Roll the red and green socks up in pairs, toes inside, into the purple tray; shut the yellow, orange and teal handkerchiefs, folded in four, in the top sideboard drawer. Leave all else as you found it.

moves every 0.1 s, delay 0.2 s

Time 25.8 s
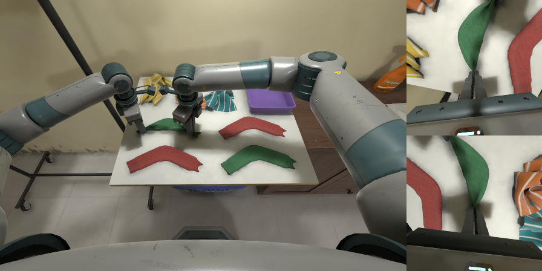C556 R484654359500600500547500588005e567572343 L435654361500600500538500407005e368593308 E500556

hold
R502496499 L501495499
R503491498 L502491498
R504485498 L503485497
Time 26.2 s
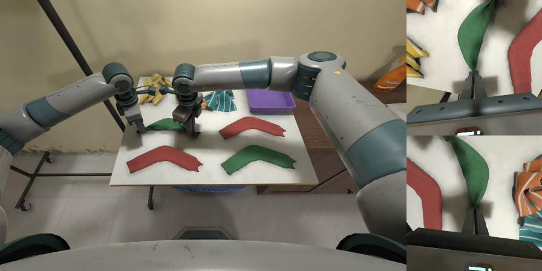C556 R485653359500600500547500588005e567572343 L435653361500600500538500407005e368593309 E500556

R505481497 L505481497
R506479496 L505478497500499500500
R506479496 L505478497
R505481496 L504481497
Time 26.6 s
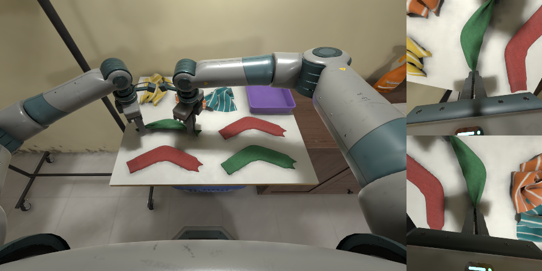C556 R486648359500600500547500588005e569568344 L436648360500600500538501407005e368591310 E500556

R504486497 L503486497
R503491498 L503491498
hold
R501498499
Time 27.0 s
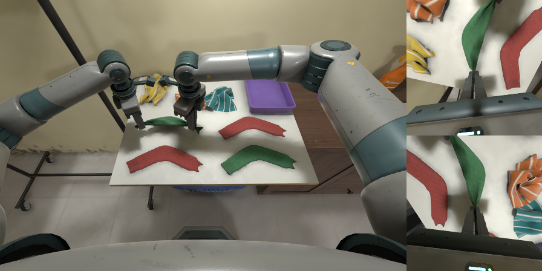C556 R487643358500600500547500588005e570565344 L437643359500600500538500408005e368589311 E500556

hold
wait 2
R508499496500499500500 L508499495
R517499493 L516499491
R528499490 L528499486500499500500e513503511
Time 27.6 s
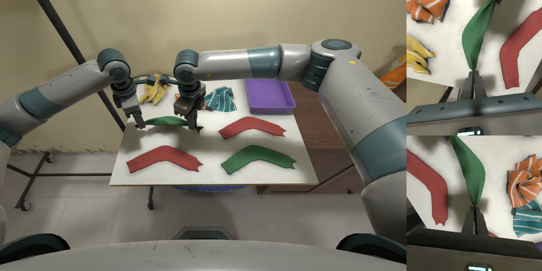C556 R487643358500600500547500588005e571565344 L437643359500600500538500408005e369589311 E500556

R537499486 L536498482e516496516
R542499484 L541498480e519497518
R543499484 L543498479500499499500e522495520
R543500484499499500500 L543499479e524494521
